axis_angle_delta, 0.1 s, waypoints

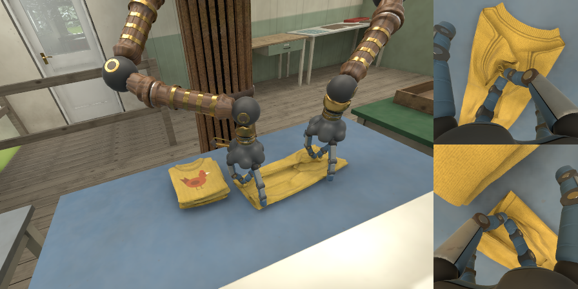R 539 -183 40, -12 1 -99, -6 100 1, 0, tips 0 -9 180, 116 0 177, 0 9 179, -116 0 177. L 550 124 49, -19 0 -98, 30 95 -6, 0, tips 0 8 179, 116 0 177, -1 -10 180, -116 0 177. Base. Camera 1093 -437 586, -81 24 -54, 35 93 -11

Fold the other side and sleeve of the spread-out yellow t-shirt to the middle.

right position: 0.1 0.1 0.0; rotation: -0.10 -0.99 0.03 0.8; gripper: 0.0; thumb: 0.0 -0.5 -0.3; index: 2.1 0.0 -1.2; middle: 0.0 0.3 -0.3; ring: -2.0 0.0 -1.1
left position: 0.1 0.0 0.0; rotation: 0.03 -1.00 0.00 0.9; thumb: 0.0 0.9 -0.2; index: 2.0 0.0 -1.1; middle: 0.1 -0.5 -0.4; ring: -2.0 0.0 -1.2
base: 0.0 -0.1 0.0
